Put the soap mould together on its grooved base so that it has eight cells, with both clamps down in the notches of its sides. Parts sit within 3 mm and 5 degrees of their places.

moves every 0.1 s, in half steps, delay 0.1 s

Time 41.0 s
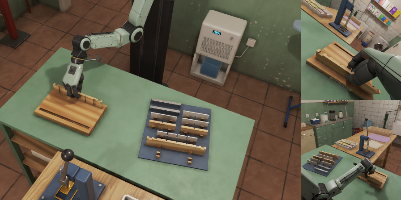C550 R430813514502600496463497407007t519543649i531569650m508569649r487552568e497780604

hold
hold
Rt501512496i498495498m500495498
hold
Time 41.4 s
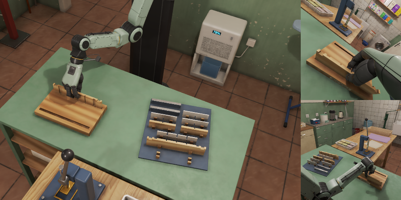C550 R430813514503600497463499407007t519543649i531569650m508569649r487552568e495779603

hold
R502500498502500500500
R502502498504500499500
R500502498
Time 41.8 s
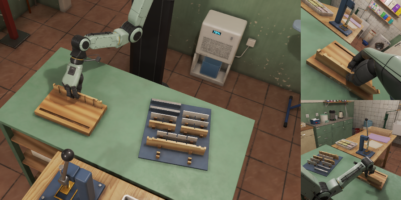C550 R431813514503600498463500407007t519543648i530570650m508569650r487552568e495779603

R500504498502500500500t501508497i500496498m500496498
Rt500503499i500499499m500499499
Rt500499500i500501500m500501500
hold
